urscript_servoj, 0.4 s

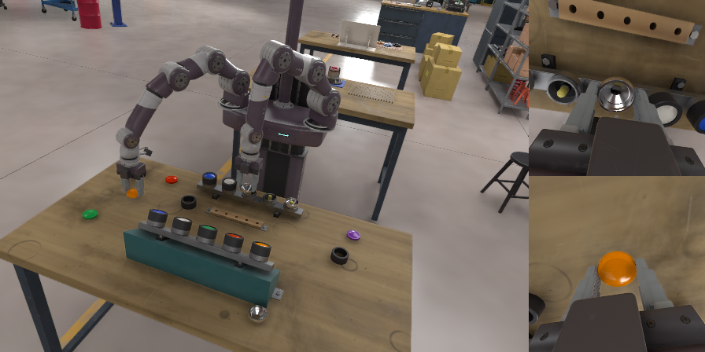R joints 27 52 40 50 1 38 -28, 488 -402 900, 0 1 -100, 1 -100 -1, 50. L joints -36 39 19 114 -3 8 39, 326 -3 954, 1 0 -100, 0 -100 0, 50. Torso joints 837. Base. Camera 1459 392 1752, -82 -24 -53, -34 94 10
servoj([0.4631, 0.9085, 0.7015, 0.8680, 0.0108, 0.6623, -0.4809]) # right
rq_move(119) # right
servoj([-0.6283, 0.6738, 0.3279, 1.9968, -0.0487, 0.1340, 0.6785]) # left
rq_move(118) # left
set_torso([0.837])
set_base([0.000, 0.000, 0.0000])

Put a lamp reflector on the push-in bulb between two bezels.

rq_move(146) # right
servoj([-0.6398, 0.6724, 0.3372, 2.0071, -0.0302, 0.1177, 0.6722]) # left
rq_move(145) # left
set_base([0.000, 0.000, -0.0001])
